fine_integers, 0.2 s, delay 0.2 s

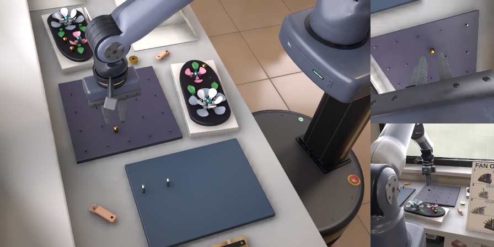R 663 -24 66, 0 -1 -100, 100 -8 0, 22. Base. Camera 863 580 815, -35 -53 -77, -88 47 7
66341,-2381,6569,23102,21246,-78,2192,0,0,0

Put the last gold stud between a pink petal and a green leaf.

66488,-2282,5711,23086,21233,-17,2192,8,17,0
